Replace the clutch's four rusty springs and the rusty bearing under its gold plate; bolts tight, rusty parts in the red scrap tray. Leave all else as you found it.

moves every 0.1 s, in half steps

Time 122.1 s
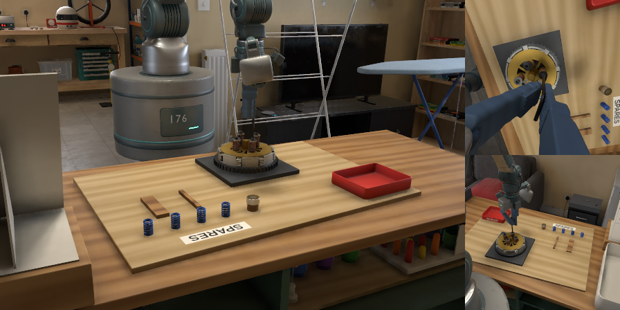C518 R509565523500600500493500400004e477428576

R498498506500536500500
hold
hold
hold
R500500500500500500500
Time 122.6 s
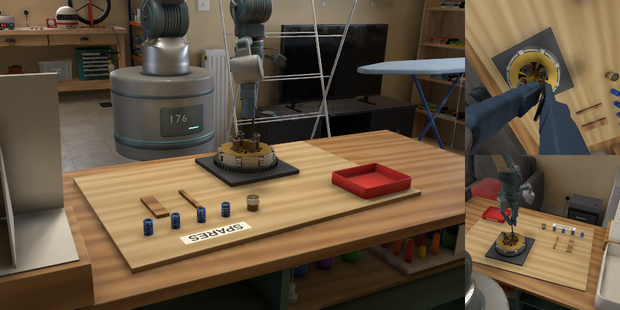C518 R509565524500600500477500403004e476427577

R498502500
R499506502
R499508502
R499506502
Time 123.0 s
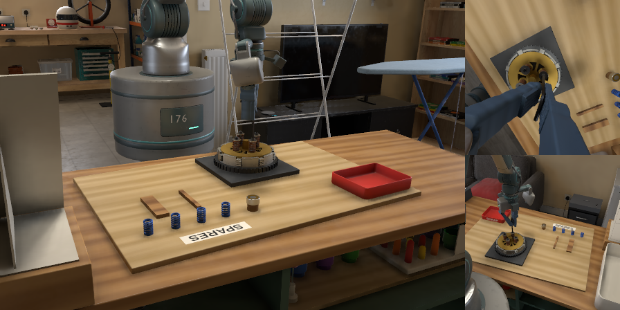C518 R509567524500600500477500403004e477428576

hold
hold
R500500498500474500500
R499500494500442502500
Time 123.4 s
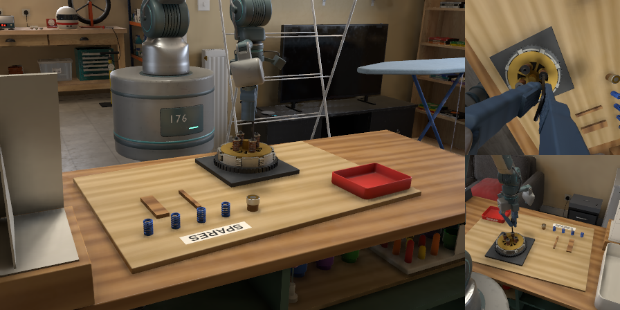C518 R509567524500600500484500401004e477428575

R501500492500418502500
R502500492500402500500
R505500493500394500500
R506500494500392500500
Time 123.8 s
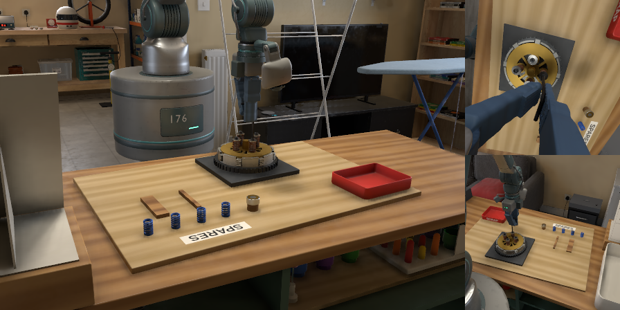C518 R509567522499600501551501414004e478430574

R508500495500390500500
R508500497499390499500
R509498499500392500500
R511498500500394500500
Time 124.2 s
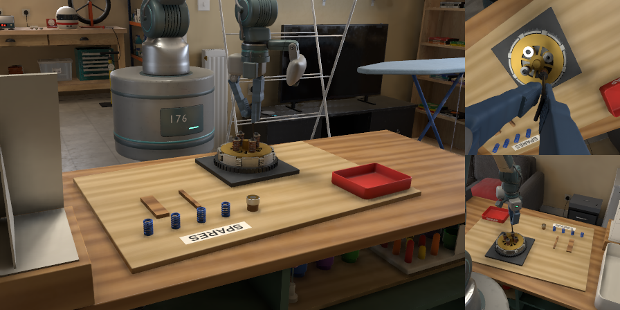C518 R512567521499600500598501478004e479430574

R511498504500392500500
R510498506500392500500
R509498508500392500500
R507498509500392500500
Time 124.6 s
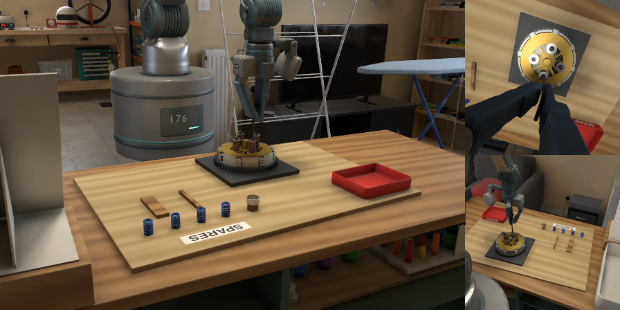C518 R514567521499600500583501556004e480430574

R505498511500392500500
R504498510500392500500
R502498511500394500500
R500498513500394500500
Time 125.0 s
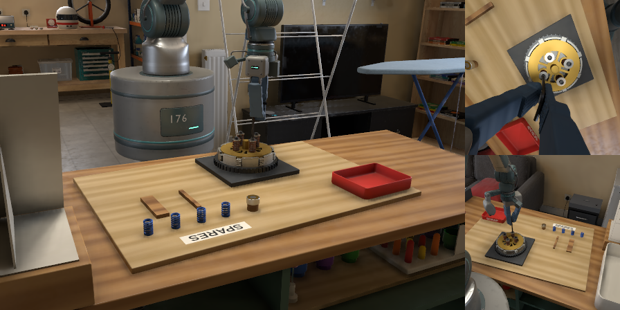C518 R515567524500600500516500599004e480430576

R498498512500394500500
R496498512500392500500
R493498511500392500500
R491498509500392500500
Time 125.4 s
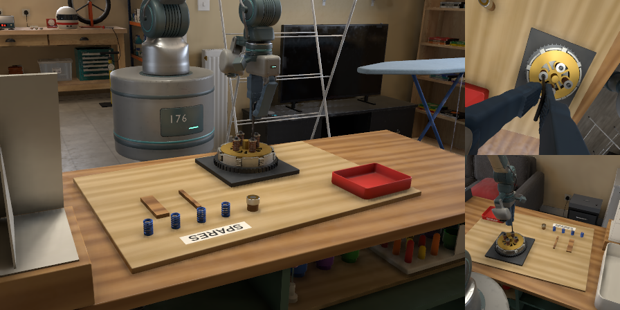C518 R514567526500600500439500580004e480429577

R490498507500394500500
R490498506500394500500
R489498504498394501500
R488498502498396501500
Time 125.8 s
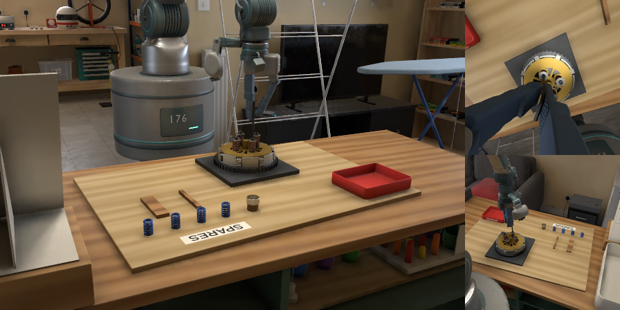C518 R512567527501600500401500512004e479428577

R490498499500414500500
R494496500500440500500
R498490501500476500500
R501484503498510499500
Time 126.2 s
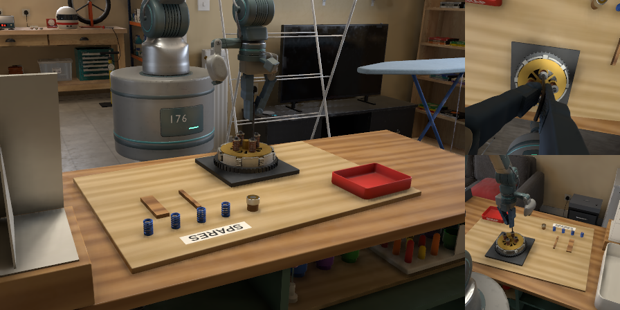C518 R510567526500600501406500467004e478428577

R505486504498554499500
R507494504500588500500
R510498502502604500500
R510498500500608498500
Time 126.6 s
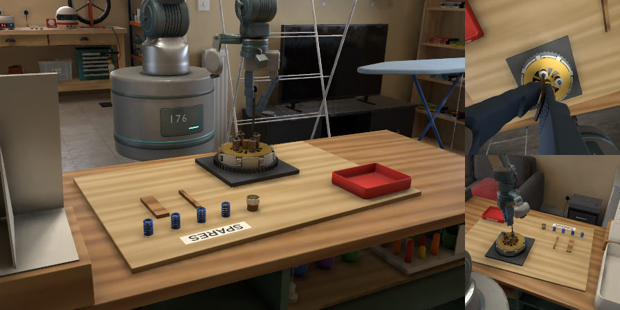C518 R512565527500600500403500523004e478427578

R510498498500612498500
R509498496500612500500
R508498494502612499500
R506498492501610498500
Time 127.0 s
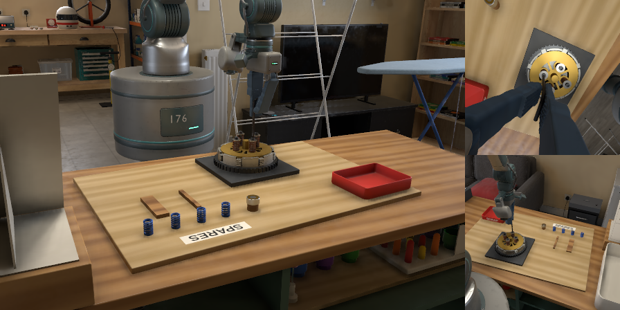C518 R514565525500600500453500588004e479428577

R503498490500610500500
R501498490500610500500
R499498490498610498500
R495496491498612498500
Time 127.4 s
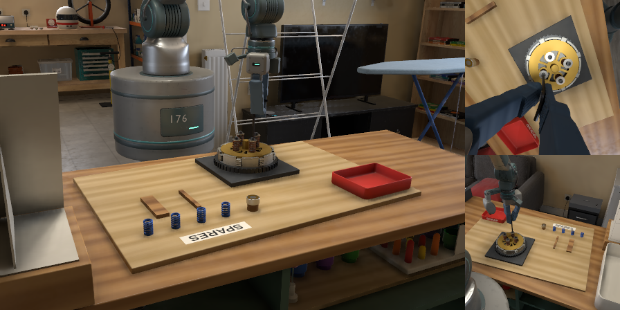C518 R515565523500600500534500594004e480429576

R492496490500612500500
R490498492500610500500
R489498494499610499500
R488498497499612497500
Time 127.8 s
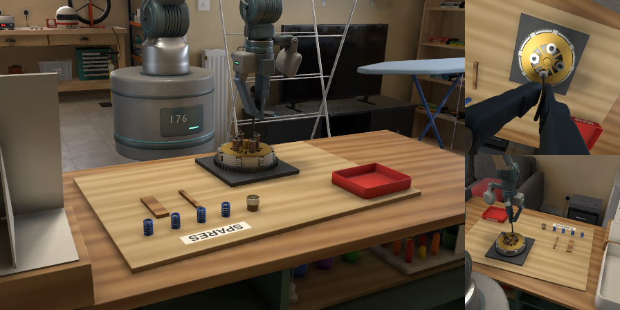C518 R513565521499600500593501538004e479429575

R487498499501612498500
R488498500500612500500
R488498502500612500500
R487496507500610500500
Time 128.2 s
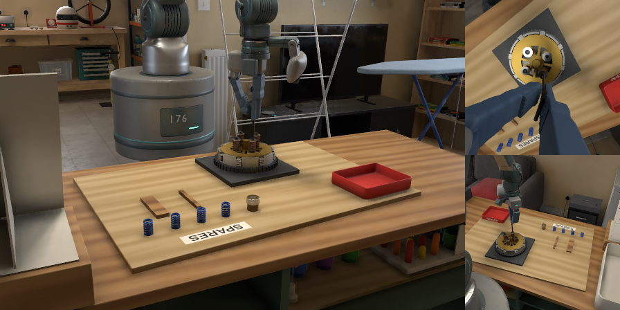C518 R511565521500600500589501455004e478429575

R488496508500610500500
R490498510500610500500
R493498512498612499500
R493498512498610499500
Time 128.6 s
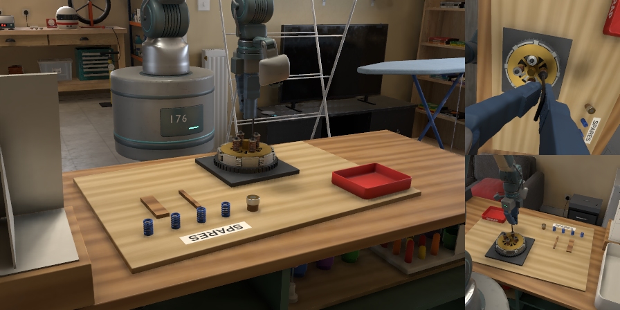C518 R509565522500600501526501404004e477428576

R497496512500590500500
R497498510500564500500
R499498506500534500500
hold
